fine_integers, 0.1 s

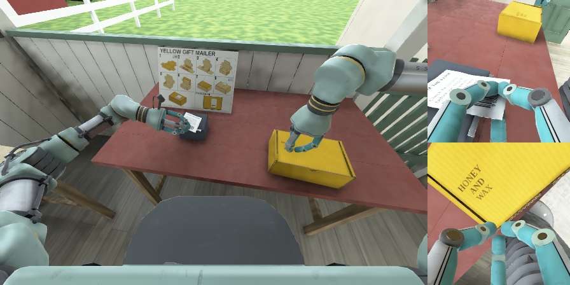R 401 -254 148, 0 0 -100, -100 0 0, 8, tips 0 -12 147, 11 6 147, -11 6 147. L 540 116 105, -1 -93 -37, -79 -22 57, 0, tips 0 6 146, 6 -4 147, -7 -5 146. Base. Head 0 49. Camera 101 7 512, 66 0 -75, 0 -100 1
40087,-25397,14799,-22201,22189,-30,814,0,-1199,14665,1052,597,14654,-1053,601,14683,53962,11604,10545,17839,-8891,5943,0,0,590,14601,571,-354,14658,-748,-498,14580,0,0,0,3,8514

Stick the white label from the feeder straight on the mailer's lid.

40122,-25418,14777,-22201,22193,-30,793,0,-1140,14681,1059,593,14664,-1087,609,14698,54189,11529,12936,18373,-7645,3928,0,0,-270,14130,-668,393,13871,307,174,13893,-3,22,5,-2,8493
